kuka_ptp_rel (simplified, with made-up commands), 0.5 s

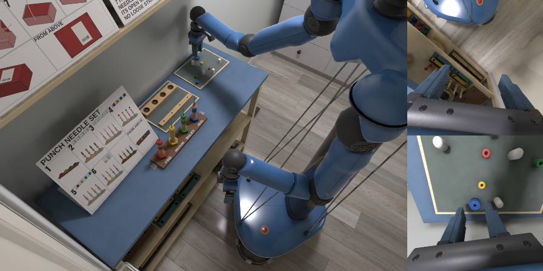R joints 45 37 57 0 -94 -18, 483 -618 60, 0 0 -100, 46 89 0, 38. L joints -11 -10 123 0 -113 11, 353 161 65, 0 0 -100, 0 100 0, 94. Torso joints 719. Base. Camera 472 628 1143, -2 -55 -84, -100 -1 3

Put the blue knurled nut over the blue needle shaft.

R: PTP_REL {A1 0.07, A2 0.57, A3 -7.10, A4 0.00, A5 6.53, A6 -0.08}
L: PTP_REL {A1 0.03, A2 0.03, A3 0.03, A4 0.01, A5 -0.05, A6 -0.02}
